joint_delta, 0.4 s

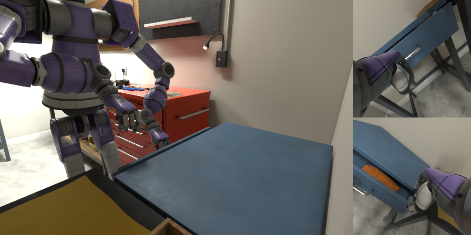R joints 68 32 -102 124 7 -86 97, 360 -25 923, 13 2 -99, 99 8 13, 15, tips 17 26 107, 17 68 108, 6 43 74, -10 40 66. L joints 32 50 -96 95 -54 -50 121, 309 178 736, 34 -7 -94, -92 20 -34, 0, tips 17 -39 106, 19 -50 107, 7 -43 69, -10 -41 61. Torso joints 534. Base. Camera 865 -380 1156, -62 73 -28, 76 65 1

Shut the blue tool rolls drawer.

R500500500499500501500499t500500500i500500500m500500499r500500500 L549469531436553574480500t500497499i500500499m500500500r500500500 B500500500
